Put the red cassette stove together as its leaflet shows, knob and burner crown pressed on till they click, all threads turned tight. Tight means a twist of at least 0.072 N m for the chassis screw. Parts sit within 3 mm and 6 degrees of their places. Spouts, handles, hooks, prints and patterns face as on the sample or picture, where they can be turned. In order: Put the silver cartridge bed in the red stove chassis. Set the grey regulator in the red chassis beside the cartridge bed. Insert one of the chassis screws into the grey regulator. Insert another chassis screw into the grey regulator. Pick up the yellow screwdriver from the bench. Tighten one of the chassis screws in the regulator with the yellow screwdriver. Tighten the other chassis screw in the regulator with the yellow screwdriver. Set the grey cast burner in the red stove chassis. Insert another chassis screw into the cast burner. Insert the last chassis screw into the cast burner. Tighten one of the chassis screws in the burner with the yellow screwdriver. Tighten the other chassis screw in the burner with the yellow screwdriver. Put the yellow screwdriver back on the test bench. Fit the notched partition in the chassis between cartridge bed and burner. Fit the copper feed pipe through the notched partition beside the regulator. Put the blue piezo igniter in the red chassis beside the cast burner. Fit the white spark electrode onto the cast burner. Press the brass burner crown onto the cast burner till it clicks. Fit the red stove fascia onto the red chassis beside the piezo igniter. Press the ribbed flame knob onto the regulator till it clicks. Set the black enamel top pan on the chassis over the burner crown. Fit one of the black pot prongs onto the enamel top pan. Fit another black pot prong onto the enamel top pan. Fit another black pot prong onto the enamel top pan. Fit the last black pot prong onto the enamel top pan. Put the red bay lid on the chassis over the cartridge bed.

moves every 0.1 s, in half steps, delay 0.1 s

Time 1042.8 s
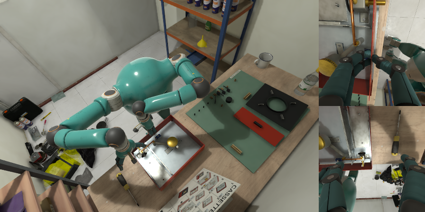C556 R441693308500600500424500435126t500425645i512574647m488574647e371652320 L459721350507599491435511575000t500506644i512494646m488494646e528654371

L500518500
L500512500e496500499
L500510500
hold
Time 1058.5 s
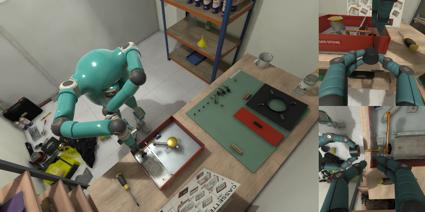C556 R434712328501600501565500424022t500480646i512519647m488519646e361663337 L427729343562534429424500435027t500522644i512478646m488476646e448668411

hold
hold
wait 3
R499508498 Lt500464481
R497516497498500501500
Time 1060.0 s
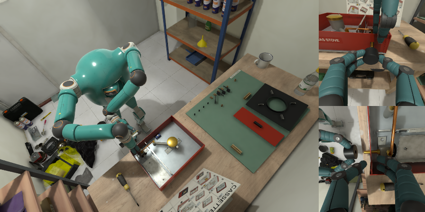C556 R434722327501600500565499424022t500480646i512519647m488519646e360667336 L427730343561534429424500435028t500522645i512478646m488477646e448669411

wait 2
Rt500505500i500495500m500495500
hold
Rt500505500i500494500m500495500
Rt500505500i500494500m500495500
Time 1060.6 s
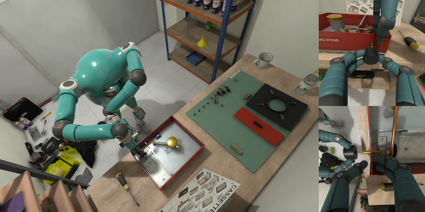C556 R434722327501600500565499424014t500484646i512515647m488515646e360667336 L427730343561534429424500435028t500522645i512478646m488477646e448669411

Rt500505500i500494500m500495500
Rt500505500i500494500m500495500
Rt500505500i500494500m500495500
Rt500505500i500495500m500495500
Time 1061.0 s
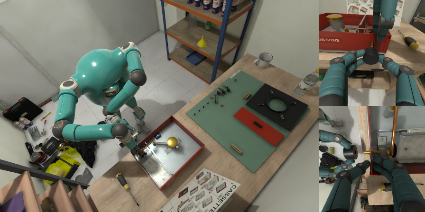C556 R434722327501600500565499424002t500489646i512509647m488510647e360667336 L427730343561534429424500435028t500522645i512478646m488477646e448669411

Rt500501500m500495500
Rt500514493i500488494m500490495
Rt500528482i500477487m500480488
Rt500537472i500470480m500472482
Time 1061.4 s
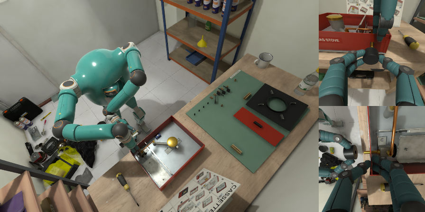C556 R434722327501600500565499424000t500492645i512506647m488506646e360667336 L427730343561534429424500435028t500522645i512478646m488477646e448669411

Rm500474483
Ri500470481m500473483 L501500497
L505500490
L510500486
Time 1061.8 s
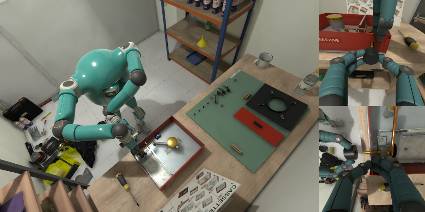C556 R434722327501600500565499424000t500493644i512505646m488505645e360667336 L428730342561534429424500435028t500522645i512478646m488477646e448669411

L512500484
L508500487
hold
hold
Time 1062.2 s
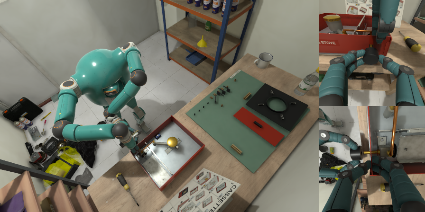C556 R434722327501600500565499424000t500493644i512505646m488505645e360667336 L430730340561534429424500435028t500522645i512478646m488477646e449669411

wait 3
L502498499503500501500
L505498496
L508498491
L508500491
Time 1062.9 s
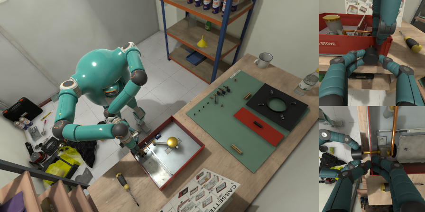C556 R434722327501600500565499424000t500493644i512505646m488505645e360667336 L431730339561535429424500435028t500522645i512478646m488477646e450669411

L506500492
L504500494
L503500497
hold
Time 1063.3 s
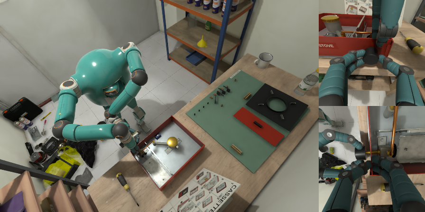C556 R434722327501600500565499424000t500493644i512505646m488505645e360667336 L432730338561535429424500435028t500522645i512478646m488477646e450669411

hold
L503500497
L504500494
L504500494
L503500497
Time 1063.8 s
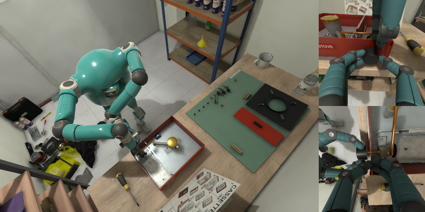C556 R434722327501600500565499424000t500493644i512505646m488505645e360667336 L432730337561535429424500435028t500522645i512478646m488477646e450669411

L503500497
hold
L500500500
hold
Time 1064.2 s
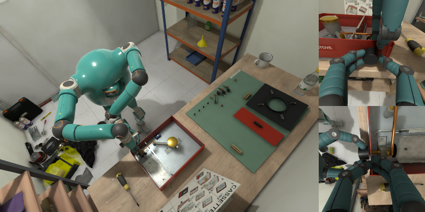C556 R434722327501600500565499424000t500493644i512505646m488505645e360667336 L433730336561535429424500435028t500522645i512478646m488477646e451669411

hold
R498498501 L503500495
R497498503t500535474i500469480 L508500491
R496500506 L513500487
R494500506 L517498482500498500500
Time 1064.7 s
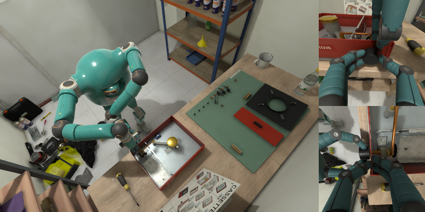C556 R433721327501600499564498424000t500494644i512506646m488506646e360667336 L433730336561536429424500435027t500522644i512478645m488477646e451669411

R492500509 L520498479t500462478i500530487m500532486
R491500511 L520498479
L521498481
L522498482
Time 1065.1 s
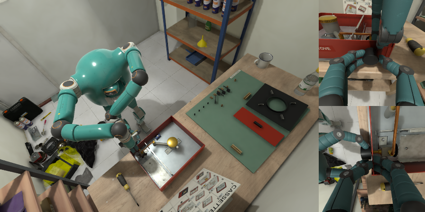C556 R433721327502600498564497423000t500497643i512509647m488509646e359667335 L433730335561536429424501435027t500521644i512478645m488476646e451669411

hold
hold
hold
R495502510 L514498491
R498502507 L510498497
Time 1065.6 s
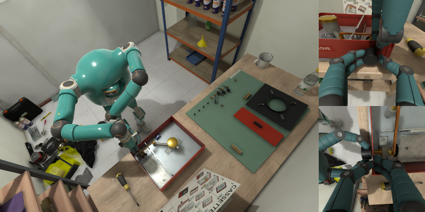C556 R433721327502600498564497423000t500497643i512509647m488510647e359667335 L433730335561536429424500435027t500521644i512478645m488476646e451669411

R501502504 L505498503
R503502501 L500498506
Ri500467480 L498498507
hold
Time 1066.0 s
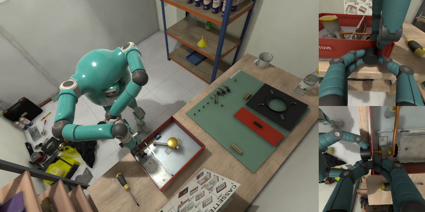C556 R434722327501600500565499424000t500496644i512508647m488508646e360667336 L433730335561535429424500435027t500521644i512477646m488476646e451669411

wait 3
Rt500518489i500483492m500484493 L500498500t500480492i500517495m500518495
R500498500t500501500i500499500m500499500 Lt500501500i500501500m500501500
R500492500t500499500i500501500m500501500 L497498505t500501500i500499500m500499500
R500486500t500498500i500503500m500503500 L492500509t500502500i500497500m500498500
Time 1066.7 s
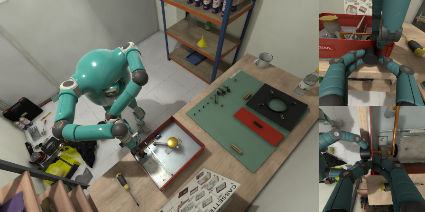C556 R434721327501600500565499424000t500494645i512509648m488509647e360667336 L433730336561535429424500435031t500524645i512477646m488475647e451669411

R500474500t500497499i500503499m500503499 L485500518t500502500i500496500m500497500
R498464501t500492499i500508499m500508499 L478498528t500507500i500493500m500493500
R490460501t500491500m500506500 L483490537506500504500t500508500i500493500
R476462504t500493501i500505500 L491480545512500511500i500495500
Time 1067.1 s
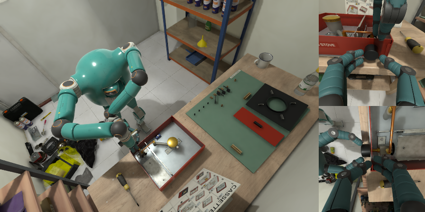C556 R433715327501600500565499424008t500488644i512514647m488514646e359664336 L430729340561536429424500435041t500529645i512471646m488470647e451668412

R453460511t500496501 L507462554518500517500
R430462517501500502500t500498501 L517448566526500523500
R413464518e416474494 L525442572532500527500t500501501e542466531
R405464518 L529444575535500529500
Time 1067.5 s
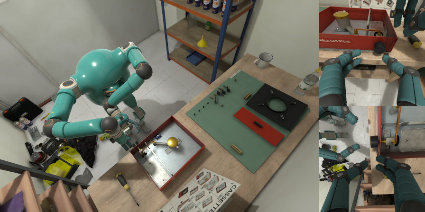C556 R421707330501600500565499424017t500483645i512517647m488516646e346659335 L432720353555555437424500435049t500533645i512468646m488467647e464658420

R403464519e447490498 L532450580538500534500e580446579
R406462520e410484508 L533452582538500534500
R404466521e404478516 L533460582540500533500
R403464519 L534462584540500533500
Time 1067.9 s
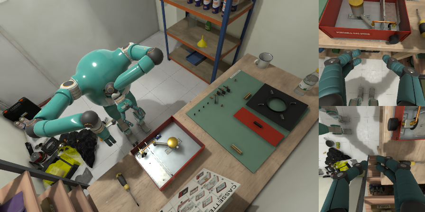C556 R400699335501600500565499424017t500482645i512517647m488516646e325656337 L438710371538581455424500435050t500534646i512468646m488467647e480648438

R407468518 L534464584541500535500
R415466517 L535464581541500535500
R437474514 L534466579540498533500
R459484509 L530468574535500531500
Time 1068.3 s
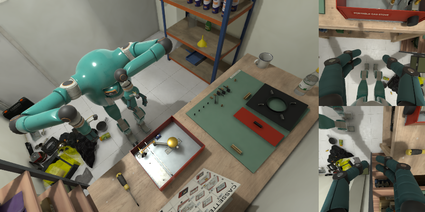C556 R380692339501600500565499424017t500482645i512517647m488516646e309655341 L445703390515597482424500435050t500534646i512467646m488467647e492649453

R480492504501500502500 L524476555526500523500
L516486535520500515500
L507494515
hold
